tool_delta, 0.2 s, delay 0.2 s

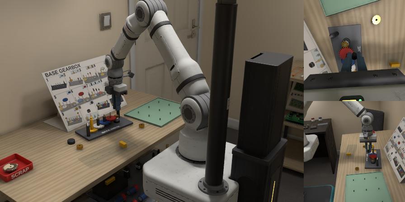R -168 644 1522, 1 100 0, 69 0 -73, 13. Base. Camera 1511, 0 37 93, 100 0 0

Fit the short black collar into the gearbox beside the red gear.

R486472498500500500487 B500500500
